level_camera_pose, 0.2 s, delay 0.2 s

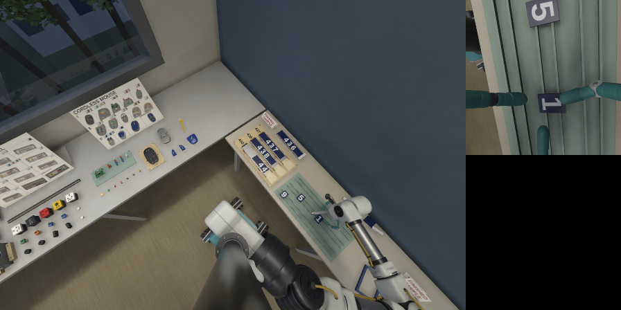R 474 1106 61, -18 98 -9, 98 18 -1, 46, tips 0 -29 167, 26 15 168, -26 14 167. Base. Camera 1145, 0 93 36, 100 0 0
R619776265482598491598518499046t500500500i500500500m500500500 B500500500

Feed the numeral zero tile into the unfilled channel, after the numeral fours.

R644777242482597484595513473046i500501499
